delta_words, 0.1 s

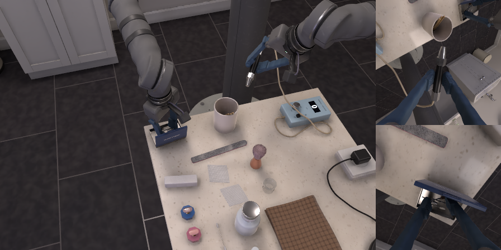R -78 828 600, 5 100 5, -60 7 -80, 32. L 173 650 693, -43 81 40, -83 -53 17, 17. Camera 1611, -2 80 60, 100 2 0

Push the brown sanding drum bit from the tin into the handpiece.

R left 2 down 3 near 1 tipaway 1 tipright 1 close 1 L right 0 tipaway 0 close 17
